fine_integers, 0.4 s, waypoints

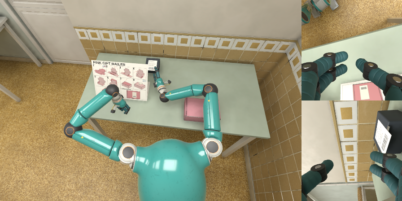R 703 23 174, 98 18 0, 0 -1 -100, 58, tips 0 -38 145, 12 37 147, -12 37 147. L 400 263 171, -1 -10 -100, 52 85 -9, 12, tips 0 15 146, 12 -14 147, -12 -14 147. Base. Camera -134 91 1174, 51 -1 -86, -8 -100 -3
70282,2298,17416,-12931,10767,-10800,5781,0,-3805,14545,1151,3676,14652,-1152,3695,14668,40039,26343,17102,8384,30067,-1470,1213,0,1506,14584,1151,-1402,14651,-1152,-1433,14693,0,0,0

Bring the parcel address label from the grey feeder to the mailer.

70230,2110,17473,-12919,10764,-10790,5871,0,-3882,14548,1151,3703,14656,-1151,3724,14671,39987,26211,17158,8384,30067,-1438,1201,0,1557,14590,1152,-1369,14655,-1152,-1422,14698,611,814,53
